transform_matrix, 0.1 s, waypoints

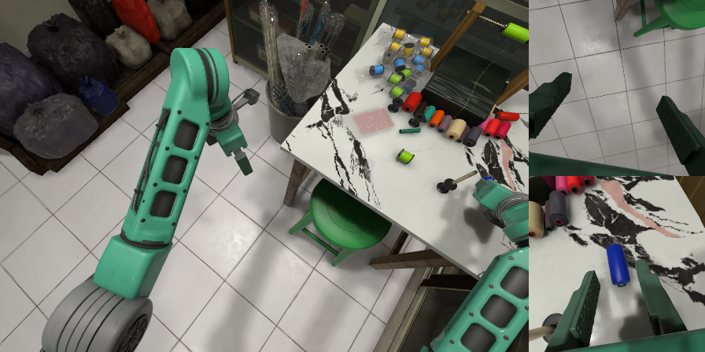R 563 -472 38, 63 -29 -72, -41 -91 0, 42. L 506 140 70, 2 -13 -99, -75 -65 7, 104. Base. Camera 254 13 612, 35 8 -93, 23 -97 0
right matrix: 0.656 -0.410 0.633 0.563 -0.292 -0.912 -0.288 -0.472 0.695 0.004 -0.719 0.038; gripper: 0.042
left matrix: 0.657 -0.754 0.024 0.506 -0.745 -0.654 -0.133 0.140 0.115 0.070 -0.991 0.070; gripper: 0.104
base: 0.000 0.000 0.000

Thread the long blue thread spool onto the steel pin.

right matrix: 0.659 -0.410 0.631 0.579 -0.295 -0.912 -0.284 -0.481 0.692 0.000 -0.722 0.019
